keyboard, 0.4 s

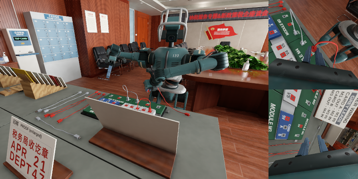R -178 245 835, -19 77 -61, 26 -56 -79, 30. L 97 351 843, -21 70 68, 95 0 30, 15. Base. Camera 512, 0 38 92, 100 1 0

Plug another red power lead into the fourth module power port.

L> d1 f70 x15
